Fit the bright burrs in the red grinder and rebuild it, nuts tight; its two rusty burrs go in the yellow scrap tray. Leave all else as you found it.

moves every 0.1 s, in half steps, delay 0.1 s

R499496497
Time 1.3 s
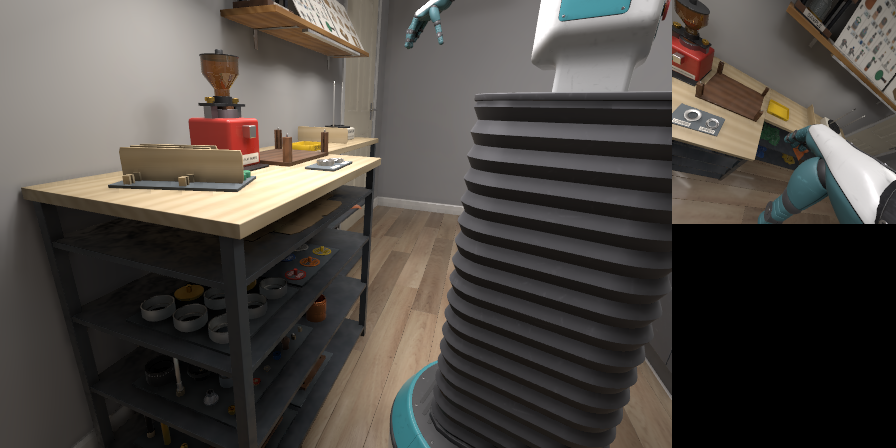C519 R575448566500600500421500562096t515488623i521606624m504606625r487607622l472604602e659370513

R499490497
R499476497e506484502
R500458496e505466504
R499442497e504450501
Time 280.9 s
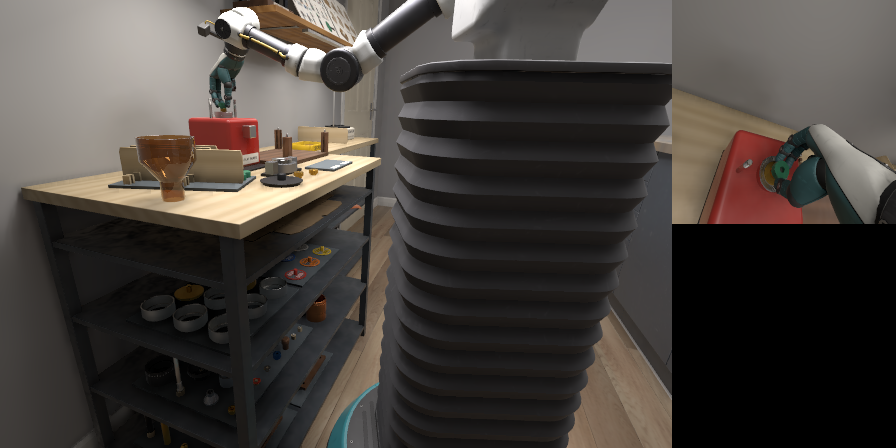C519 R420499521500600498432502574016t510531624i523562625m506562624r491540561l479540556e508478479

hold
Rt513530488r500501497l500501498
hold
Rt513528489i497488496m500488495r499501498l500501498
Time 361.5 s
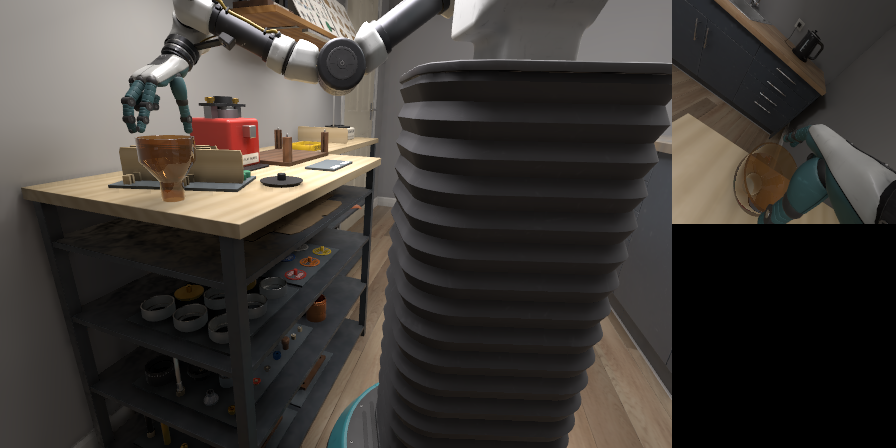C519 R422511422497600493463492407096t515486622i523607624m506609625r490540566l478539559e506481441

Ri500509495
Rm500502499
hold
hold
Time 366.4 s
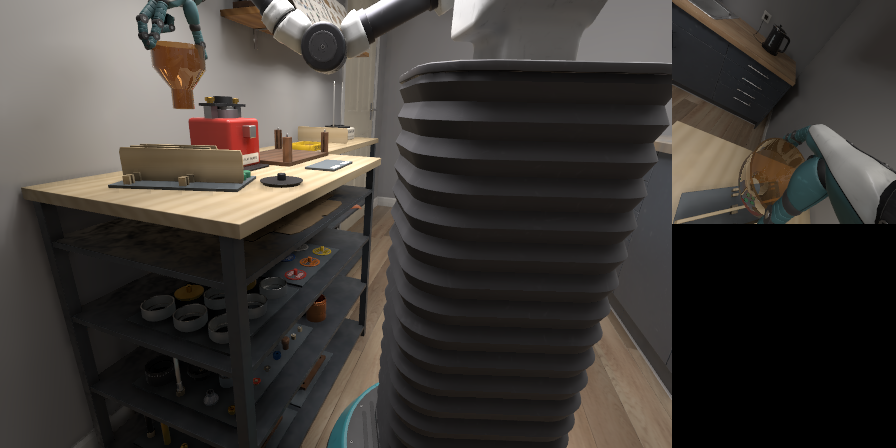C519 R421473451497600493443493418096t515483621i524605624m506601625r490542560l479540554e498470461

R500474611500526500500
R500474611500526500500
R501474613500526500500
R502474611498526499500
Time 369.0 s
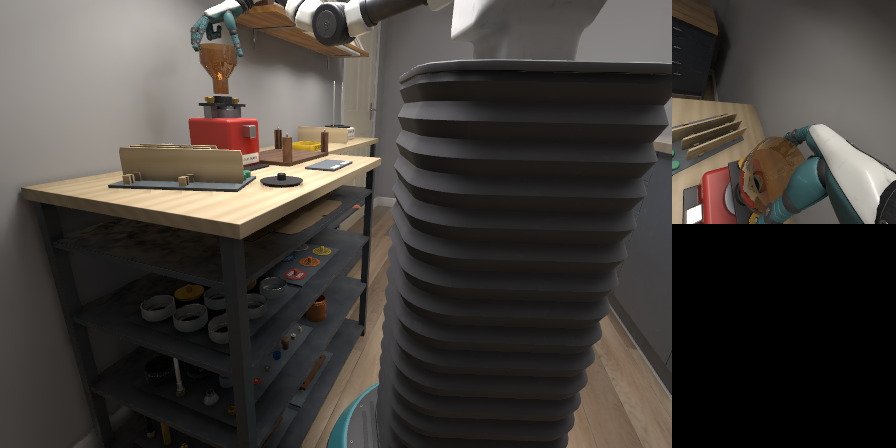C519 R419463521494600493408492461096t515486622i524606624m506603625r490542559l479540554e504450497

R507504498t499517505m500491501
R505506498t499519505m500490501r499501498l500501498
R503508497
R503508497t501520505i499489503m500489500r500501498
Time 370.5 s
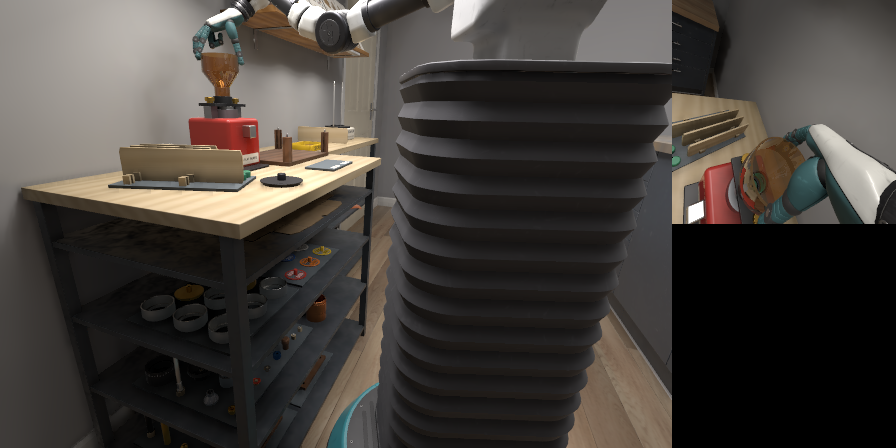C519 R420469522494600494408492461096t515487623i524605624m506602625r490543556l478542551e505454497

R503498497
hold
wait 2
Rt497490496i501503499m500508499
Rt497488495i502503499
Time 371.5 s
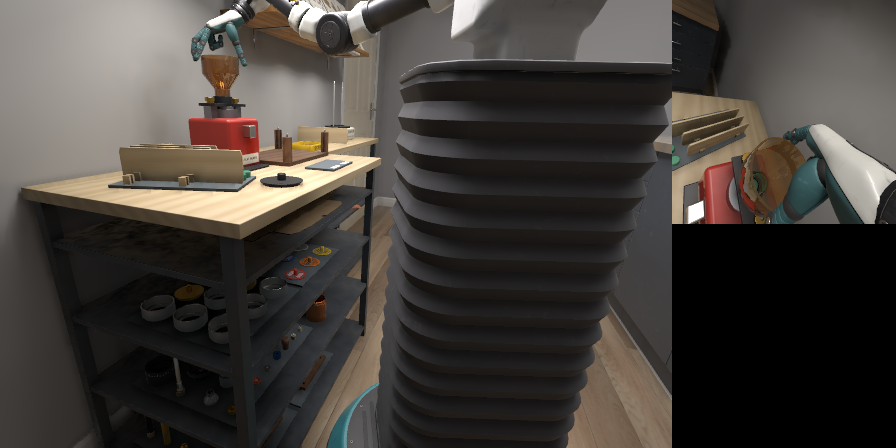C519 R420470522494600494408492461096t512477619i526609623m507612624r490543556l478542551e506455498

Rt500499499i497503498m498504499
Rt501501501i498505498m499503500
Rt501502501i499507497m499502500
Ri500507497m499502500
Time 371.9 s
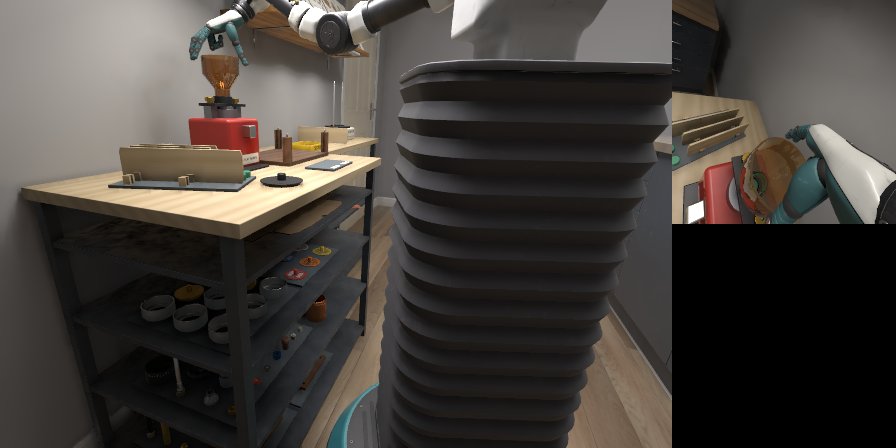C519 R420470522494600494408492461096t512476618i523614621m505619623r490543556l478542551e506455498

Ri500505497m499502500
Rm500502500
Ri500503498
R503488497i500503498m500501500
R503472497i500503498
R503460497i500503498
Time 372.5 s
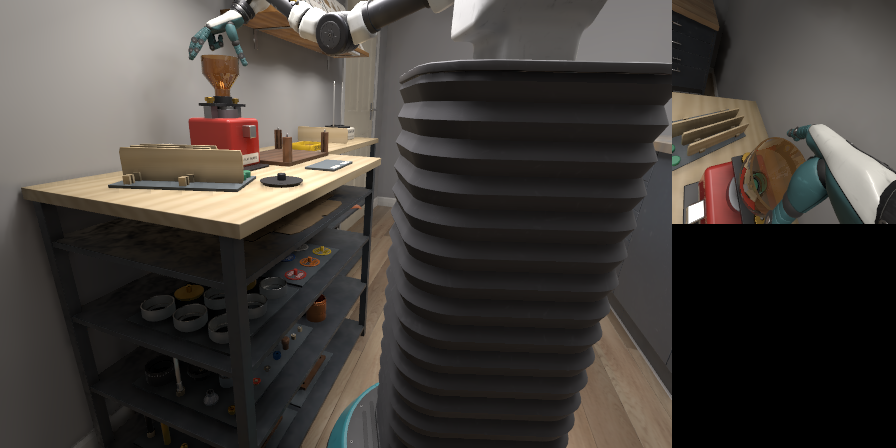C519 R420469522494600494408492461096t512477618i523618619m504621623r490543556l478542551e506454498

R501454496i500503498
R503466497i500503498
R503480497
hold
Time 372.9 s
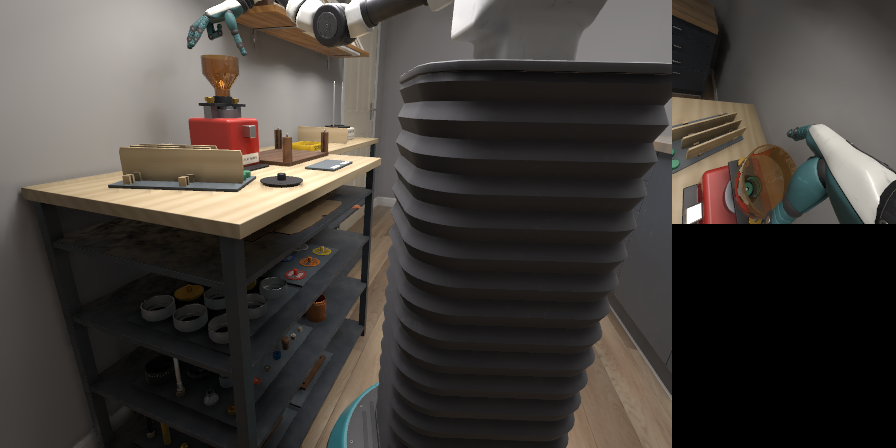C519 R420462521494600494408492461096t512477618i522616619m504622622r490543556l478542551e504450497

Ri500503498
hold
Rt501503502i501500500m501496501r500499502l500499501
Rt502507503i501495502m502490502r500497503l501497503
Rt502508504i501493503m502488502r500498506l501498505
Rt502507503i501494503m501490502r500500504
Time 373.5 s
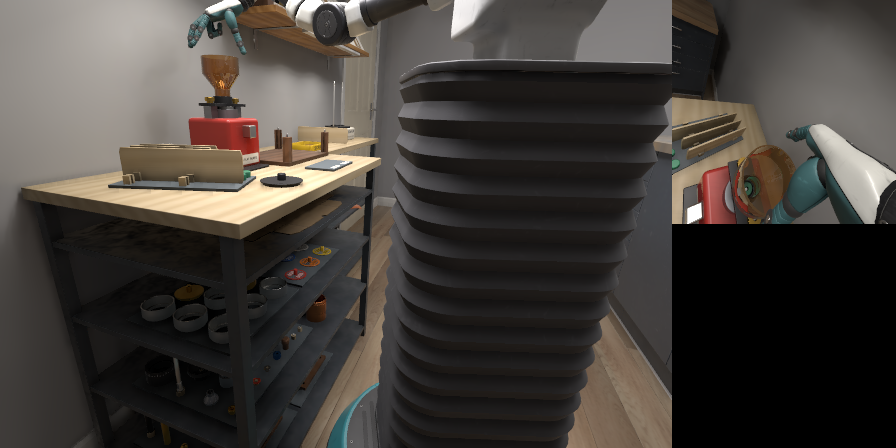C519 R420462522494600494408492461096t513479619i523613621m505618623r490541558l478540552e504450497

Rt501505502r500500503
Rt501503501m500497501r500500502l500501503
hold
Rm500498500r500500502l500500502
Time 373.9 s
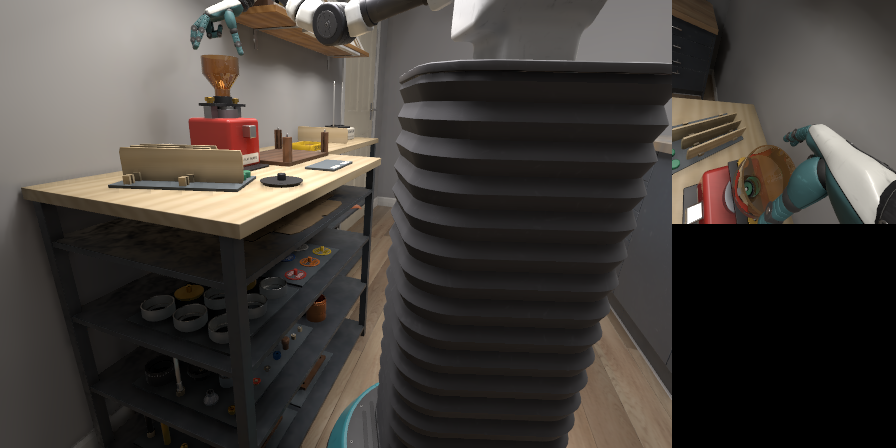C519 R420462522494600494408492461096t515487622i524606624m506608625r490541563l479539556e504450497

Ri500499500r500500502l500500501
R504494495t500509502i500492502m500493500r500500502l501499502
R514484486t500515502i500484501m500488500
R525478473503500499500t500515502i500485501m500488500
R543488452i500489500m501488500
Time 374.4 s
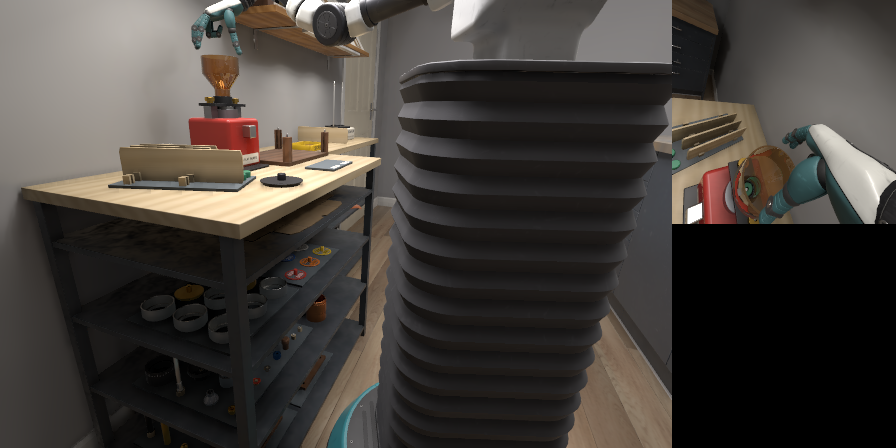C519 R420461521494600494408492461091t515494624i524598626m506601625r490540565l479539560e504450497

R557508433501500498500t500504500i500489500m501488500
R569524423501500496500i500489500m500488500
R575530417t500500498i500489500m500488500
R577534413501500496500t500507499i500488500m500488500
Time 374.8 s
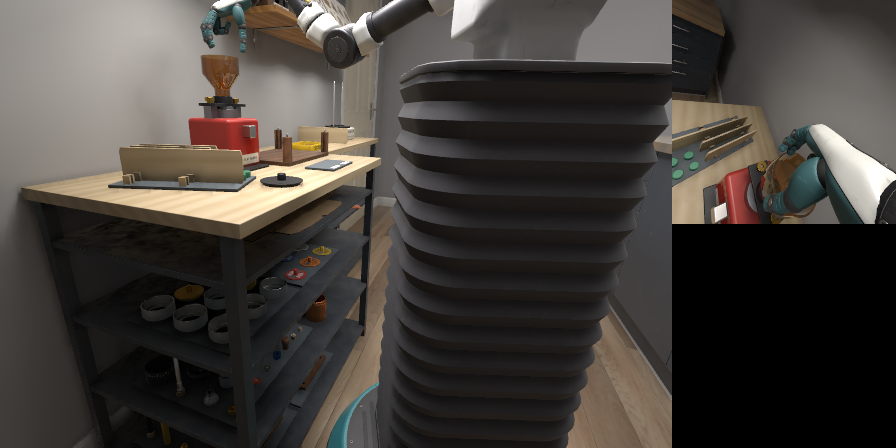C519 R430462510495600496408494461064t515504625i524582626m507585625r490540566l479539560e512464500

R577534413501500496500t500510500i500489500m500488500
R575534413t500511500i500494500m500495500
R575534413501498496500t500511500i500496500m500494500
R572536414t500511500
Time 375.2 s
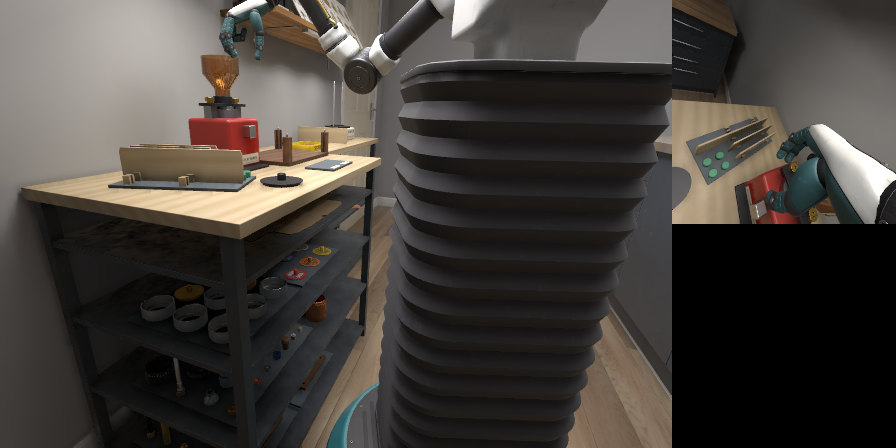C519 R445469493496600498408496461043t515513625i524570626m506572626r490540566l479539560e525477503

R572538414501500496500t500500499m500499500
R571548417501500496500t500505499i500496499m500495499l500500499
R567556422501500496500t500502500i500499500m500499500
R557572432t500509499i500497499m500496499
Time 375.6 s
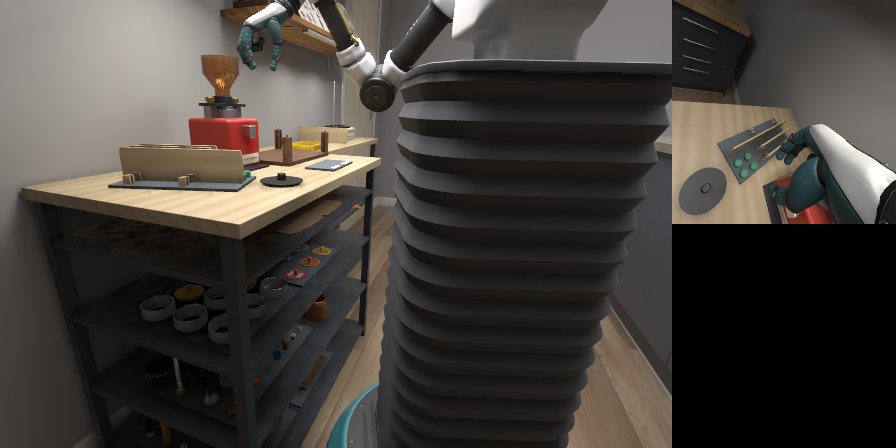C519 R460478477498600499408498461034t515519624i524567626m506569625r490540566l479539560e535489498

R547584443501500496500t501513498i499496499m500495498r500500497l500500498
R532598461t500501500i500501500m500501500r500500501l500500501
R517608478t500498501i500503501l500500501
R505612493
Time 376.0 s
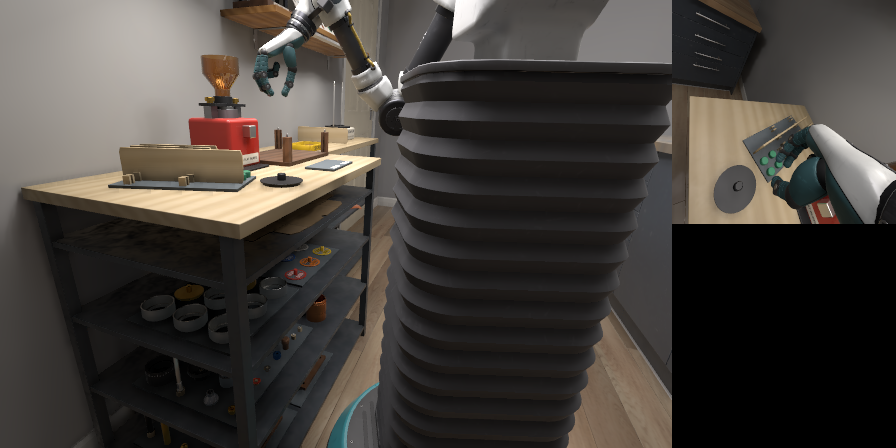C519 R470495466500600500408500461018t516530623i523564625m506564624r490540564l479539558e545504480

R503616497
R501612498
R501608498
R499594497
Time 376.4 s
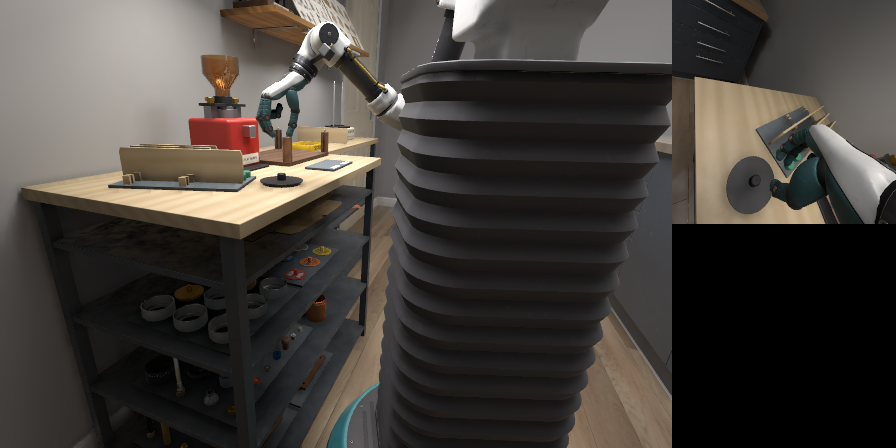C519 R471518466500600500408500461027t515525624i523567626m506567625r490540566l479539560e560509472

R501572498
R501538498
R501514498
hold
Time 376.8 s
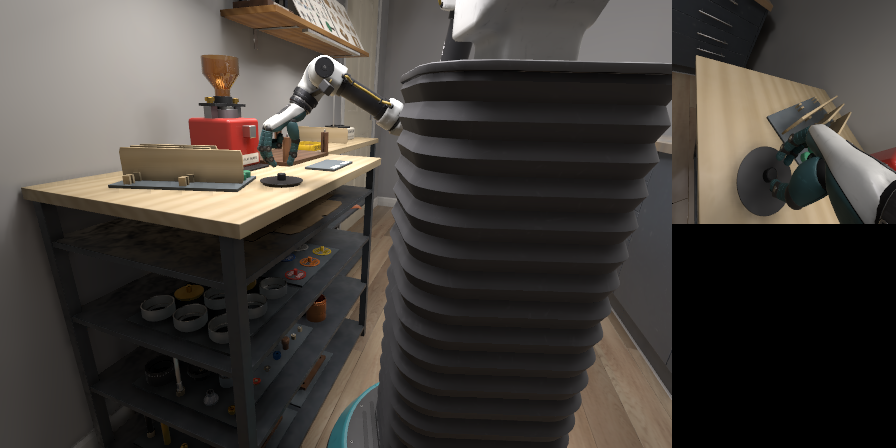C519 R471533466500600500408500461027t515525624i523567626m506568625r490540566l479539560e566511469

hold
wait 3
R496498499
hold
hold
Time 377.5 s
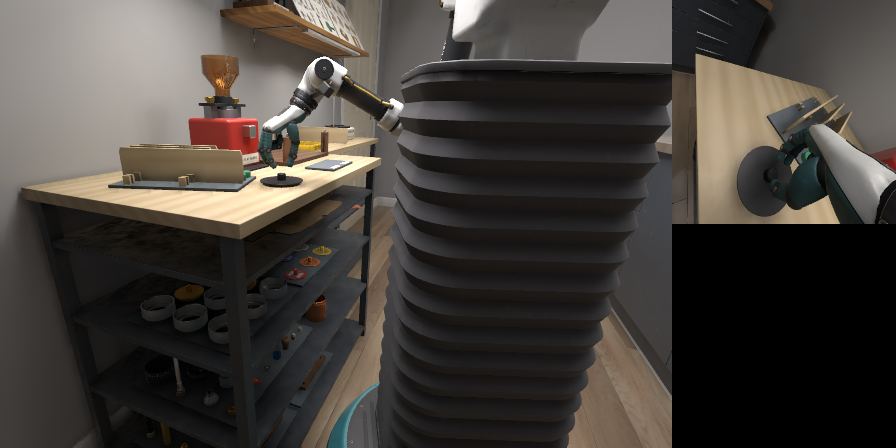C519 R470533466500600500408500461027t515525624i523567626m506568625r490540566l479539560e566511469

hold
R501514498
R501532498
R503536499
R501524498
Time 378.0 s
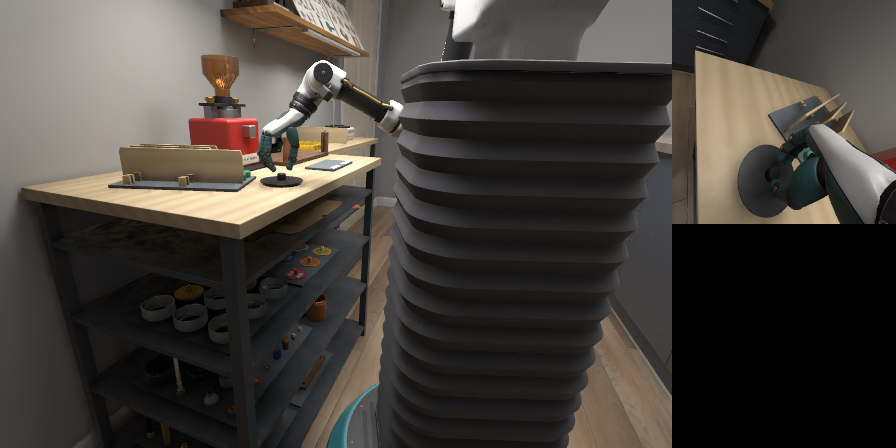C519 R470537466500600500408500461027t515525624i523567626m506568625r490540566l479539560e567511468

R499512497
hold
hold
hold
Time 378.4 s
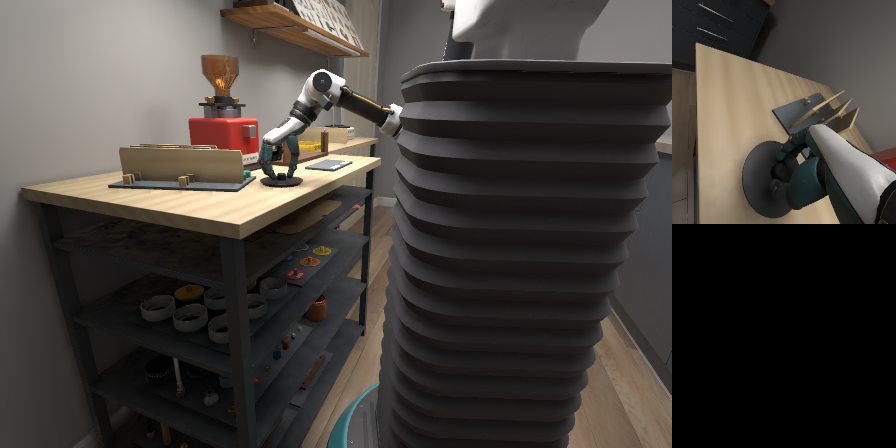C519 R470540466500600500408500461027t515525624i523567626m506568625r490540566l479539560e568511467

Rt500506500i500494500m500490500
hold
Ri500494500m500495500
Rt500501499i500498499
Rt500509498i500496499m500497498r500500498l500500499
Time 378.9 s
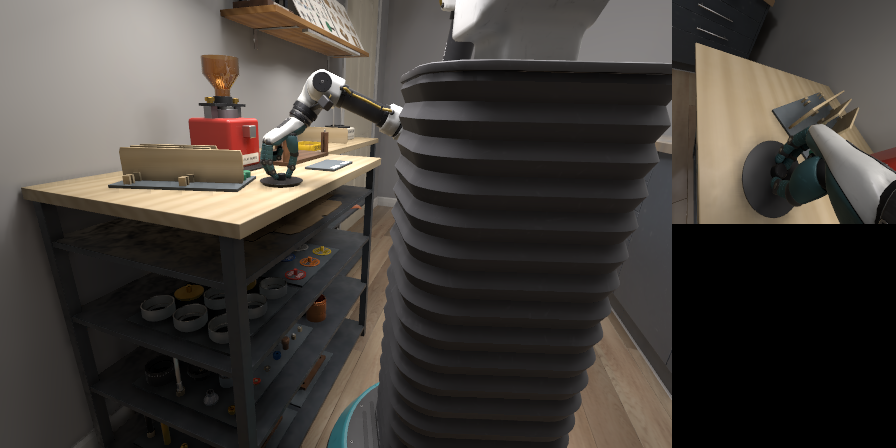C519 R470540466500600500408500461018t515529625i523562626m507561626r490540566l479539560e568511467

Rt501516495i499493497m499492496r500500497l501500497
R501490498t501514496i499494498m499493497
R501474498t501514496i499493498m499492497r500500497
R501450498r500500497l501500497
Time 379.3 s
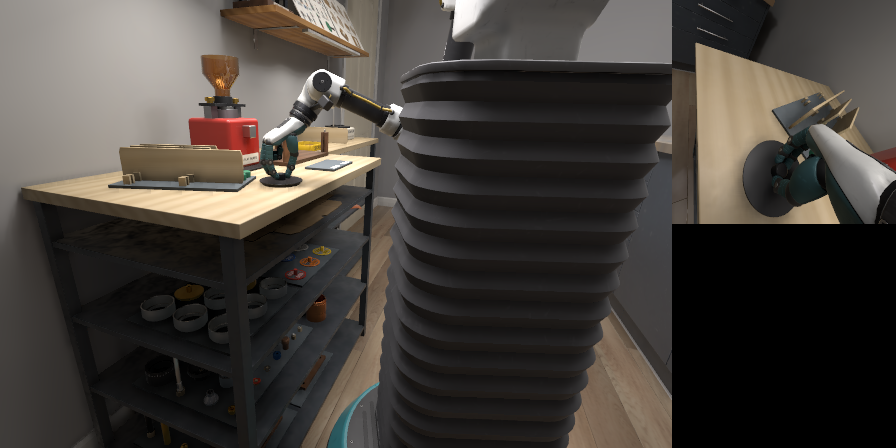C519 R470540466500600500408500461015t515531624i524561625m506561625r491540564l479539557e568511467

R499424497
R498400499r499500497
R500386500r499500497l500500498
R501382498t502515495i498492497l500500498
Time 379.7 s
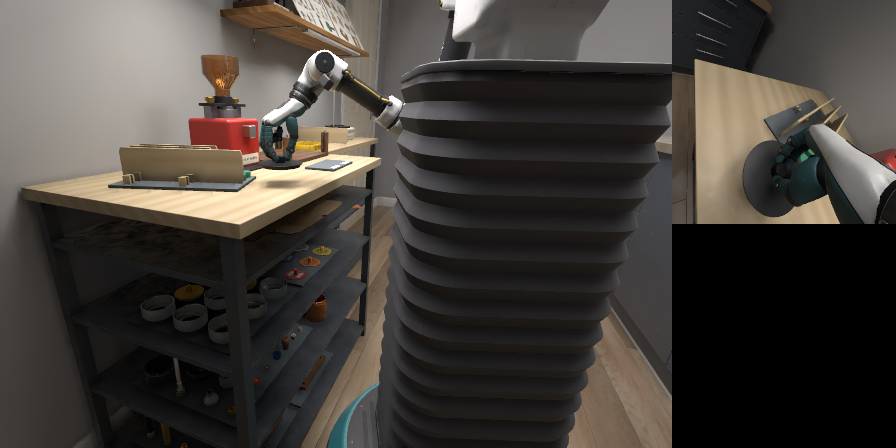C519 R470527466500600500408500461014t515531624i524561625m506560625r491540561l480539555e564510470

R499382497t502517495i498491497m500492497r500501497
R499382497t502519494i498490497m500491496l500501498
R499380497
R497384501r500501499
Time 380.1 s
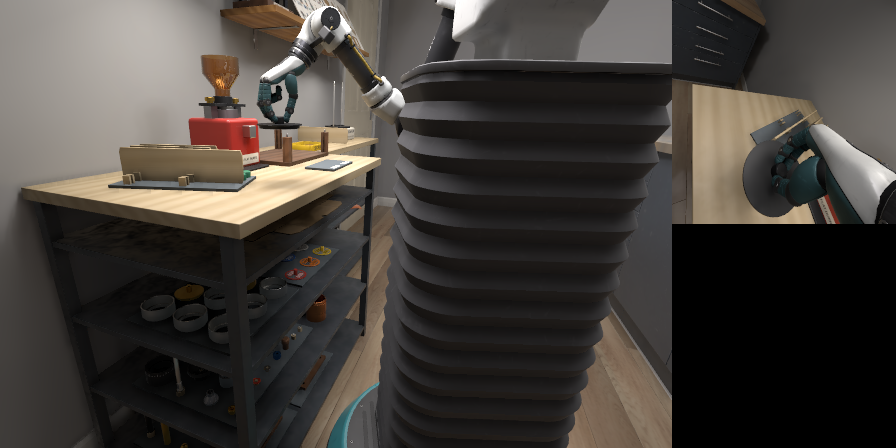C519 R470503466500600500408500461014t515531624i524561625m506560625r490541558l479539552e551507477

R488384508r500501499l500501499
R476390523
R461402541
R448418555i498490496r499502499l500501500
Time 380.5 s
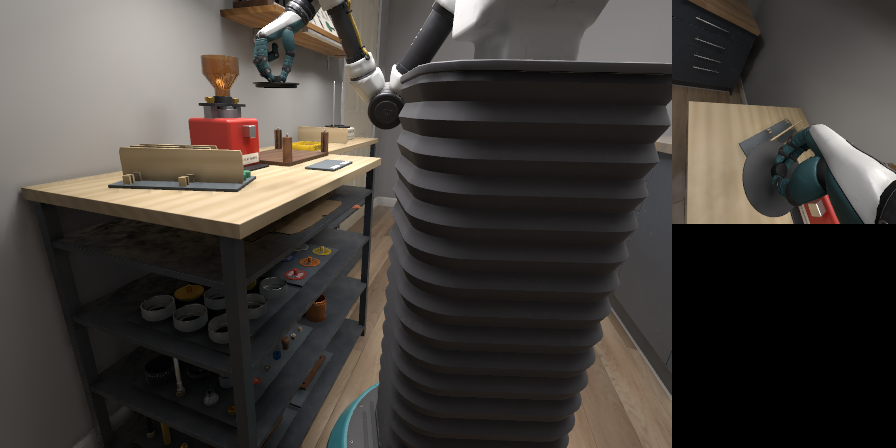C519 R468481468500600500408500461014t515531624i524561626m506560625r490542556l478541551e535496487

R437430566
R433444571
R429452576
R429458578
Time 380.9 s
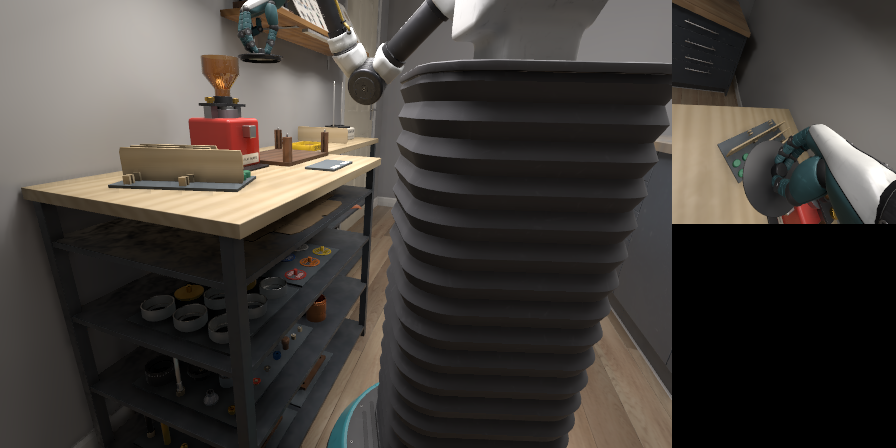C519 R456467481501600500408501461014t515531624i524560625m506560625r490543556l478542551e525481498

R428460580
R428462580
R429462578
R431464577
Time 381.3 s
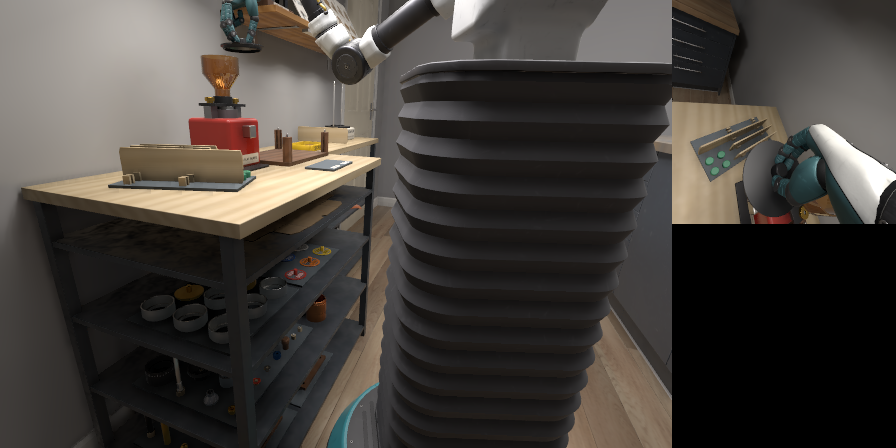C519 R441459498501600499408501460014t515531624i524560625m506560625r490543556l478542551e514469498

R434468574
R438476569
R443492562
R451510552
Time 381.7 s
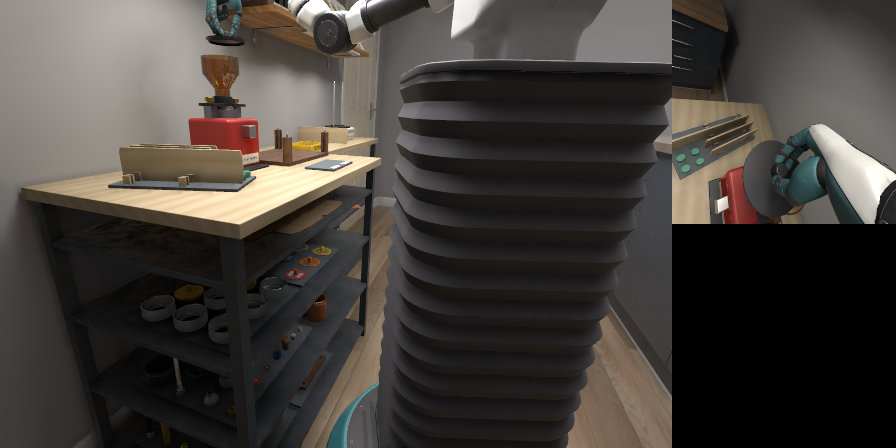C519 R427453513501600499408500461014t515531624i523560625m506560625r490543556l478542551e503452495

R468526535
R486536516
R497528503t501516495i499492497m500492497
R501512498t500513496i499493498m500494497
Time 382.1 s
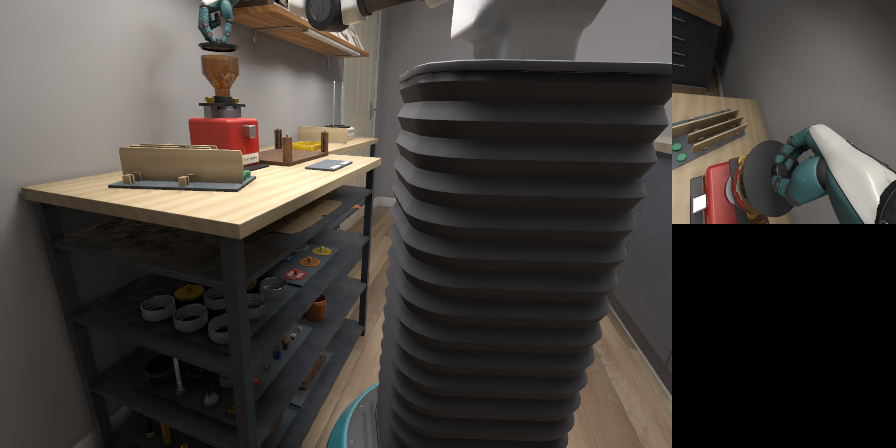C519 R420458521501600499408500461014t515531624i524560625m506560625r490543556l478542551e500443493

hold
hold
Rt501513496
hold
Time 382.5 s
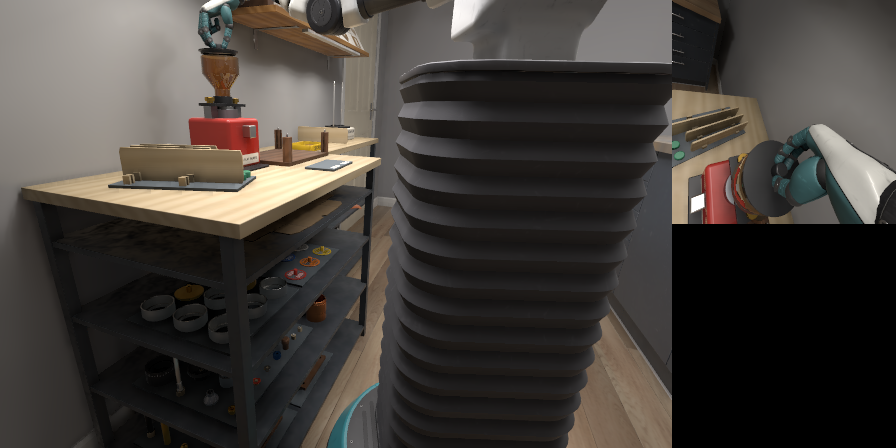C519 R419460522500600500408500461014t515531624i524561625m506560625r490543556l478542551e500445493

R506496496
R507496494
R506496496
hold
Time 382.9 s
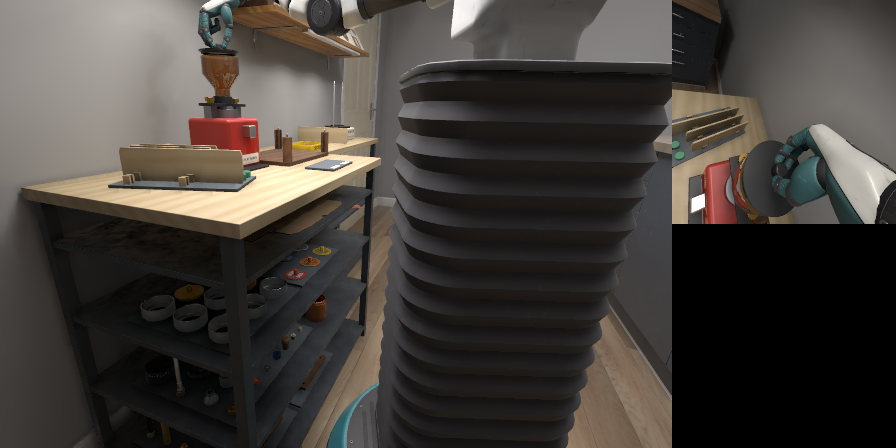C519 R420460521500600500408500461014t515531624i524561625m506560625r490543556l478542551e500445494

hold
R505500498498498499500
R506502500496498499500
R506506500496500499500
R504508500
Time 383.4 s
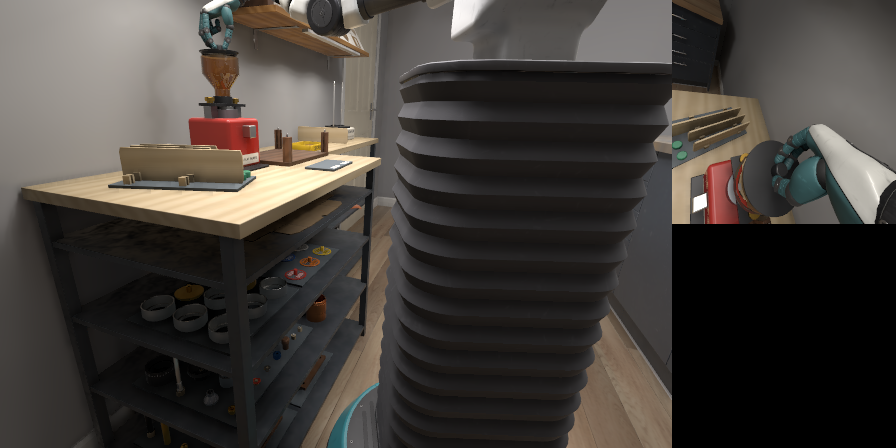C519 R420461521501600499408500460014t515531624i524561625m506560625r490543556l478542551e500445494

R503510497
R503508497
hold
hold
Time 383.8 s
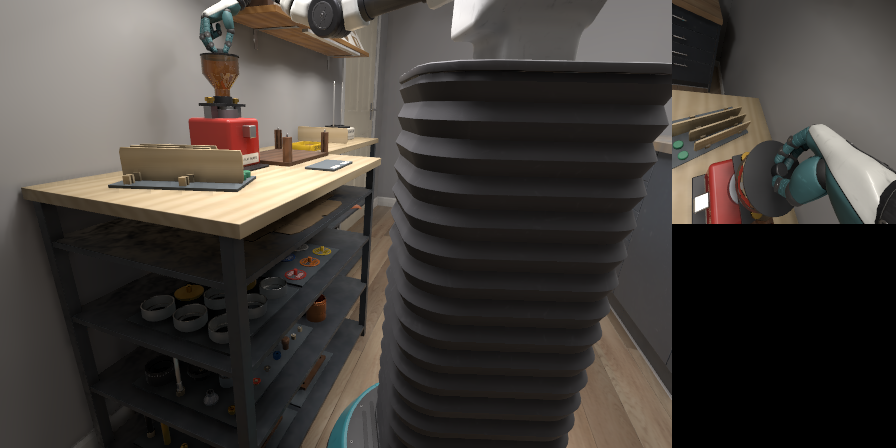C519 R420463522501600498408500460014t515531624i524561625m506560625r490543556l478542551e501446494

hold
R503498497t501507498i499496499m500497499
Rt500499500i500499500m500499500
R503496497t500498500i500502500m500502500
Rt500496500i500504500m500504500
Rt500490500i500512500m500512500r500499502l500499501
Rt500478500i500524500m500525500r501496504l501497503
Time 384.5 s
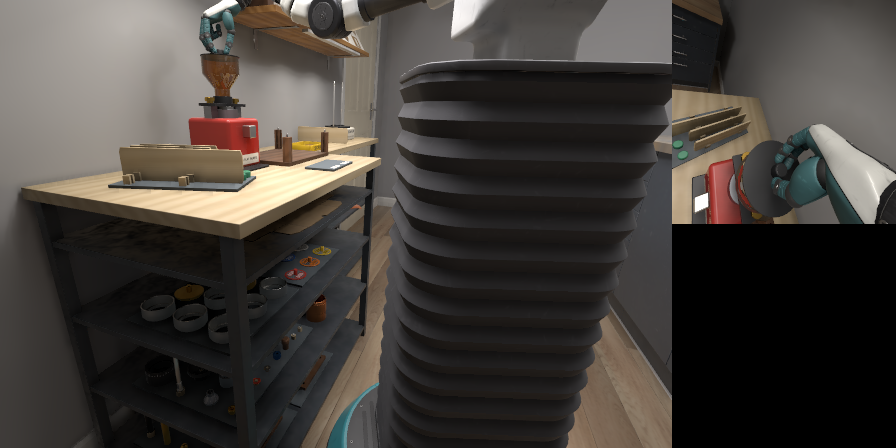C519 R420463522501600498408500460019t515528624i524563626m506562625r490543556l478542551e501446494

Rt500478500i500524500m500525500r500499505l500499504
Rm500517500r500499503l501499503
Rr500501505l500501504
Rl501499504
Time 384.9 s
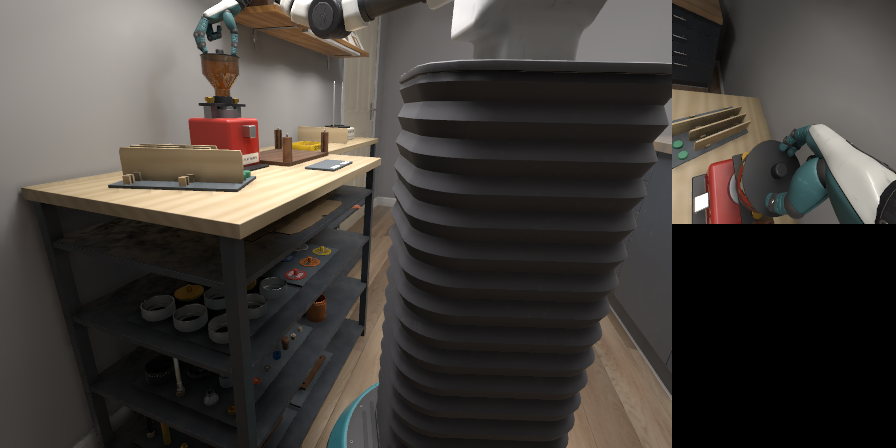C519 R420463522501600498408500460067t514506624i524588626m506588625r490541560l478540555e501447494

Rl501499504
Rr500500502
hold
Rr500499501
R503484497r500499501
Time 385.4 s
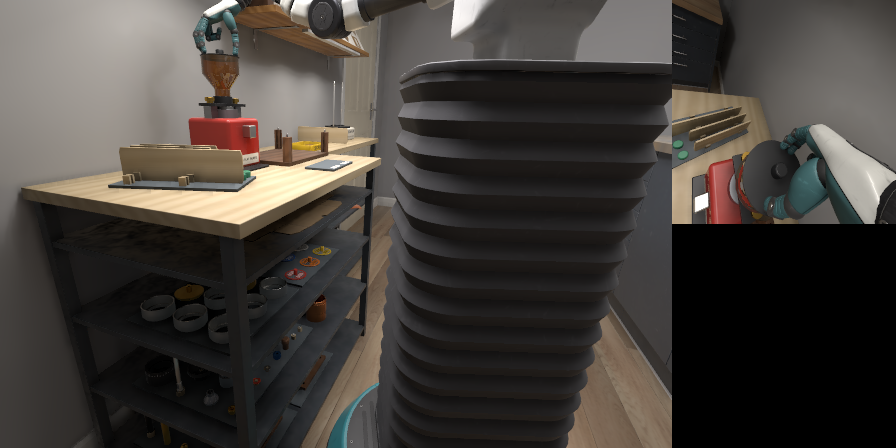C519 R420463522501600498408500460070t514504624i524589626m506590625r490541565l479539559e501447494

R506464496
R517446494
R538440490
R562444489
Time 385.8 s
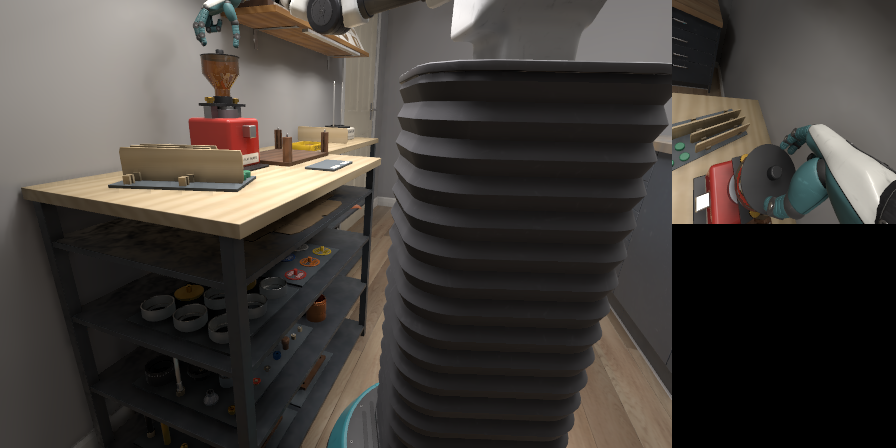C519 R422457521501600498408500460070t514504624i524589626m506590625r490540566l479539559e500444494

R582450486
R594454483
R598456483
R589460484498500499500
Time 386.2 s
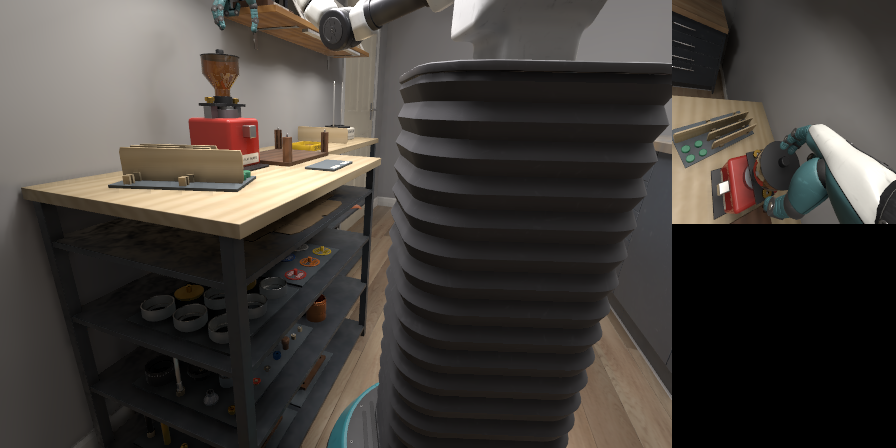C519 R437447519500600499408500460070t514504624i524589626m506590625r490540566l479539559e508451502

R571468486
R545478489
R522488493
hold
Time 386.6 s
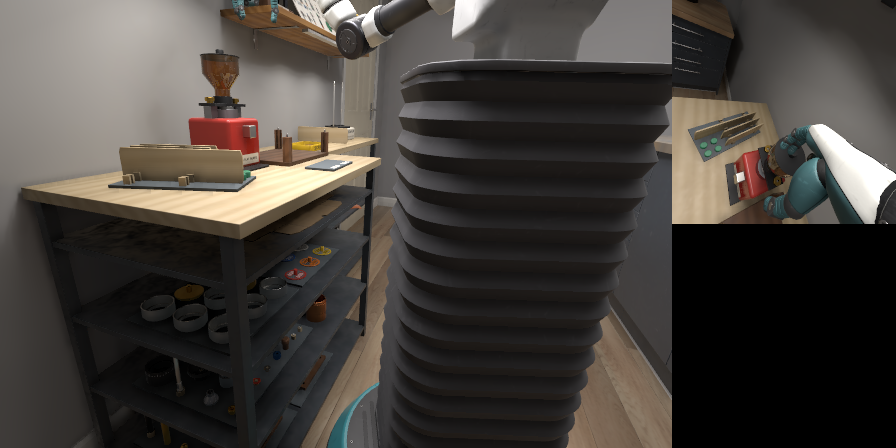C519 R450442517500600498408500460070t514504624i524589626m506590625r490540566l479539559e518454512

hold
hold
hold
hold
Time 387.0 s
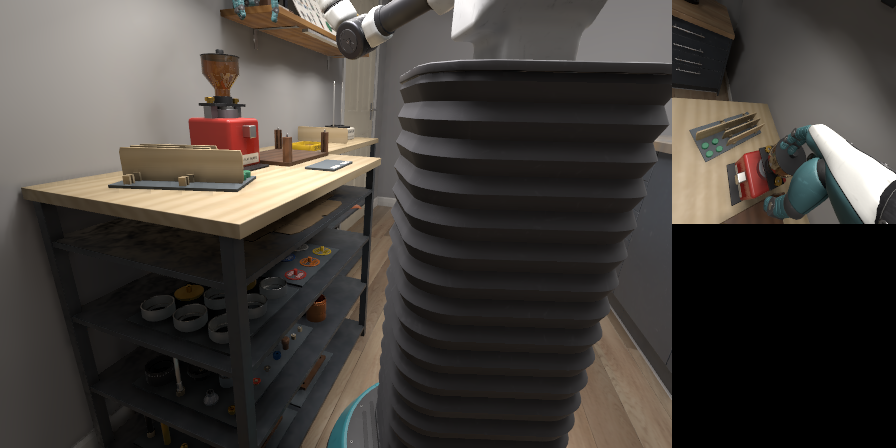C519 R450442517501600498408500460070t514504624i524589626m506590625r490540566l479539559e519454512

hold
hold
R503496499
hold
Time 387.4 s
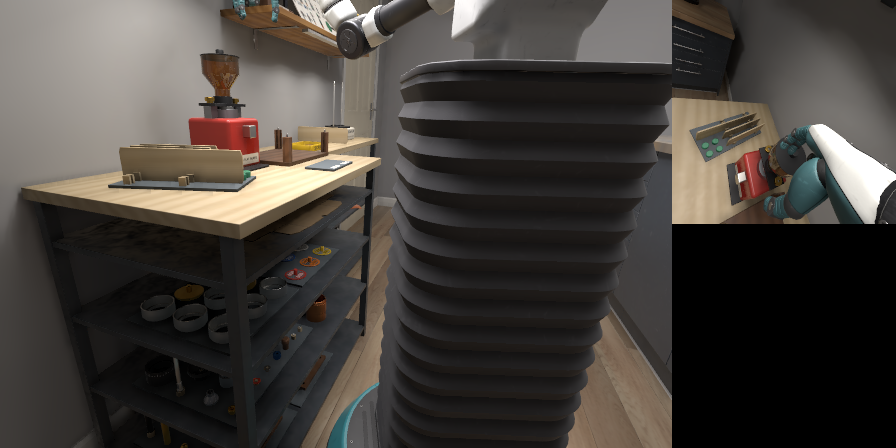C519 R450442517501600498408500460070t514504624i524589626m506590625r490540566l479539559e519454512

hold
hold
hold
hold
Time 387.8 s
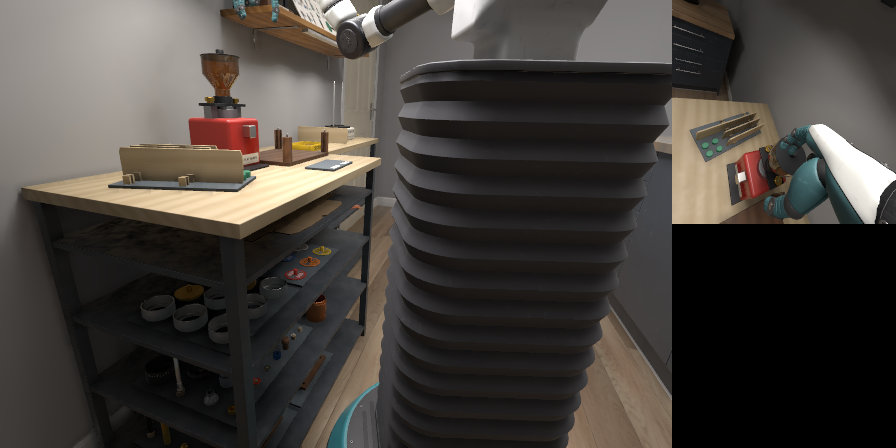C519 R450442517501600498408500460070t514504624i524589626m506590625r490540566l479539559e519454512

done
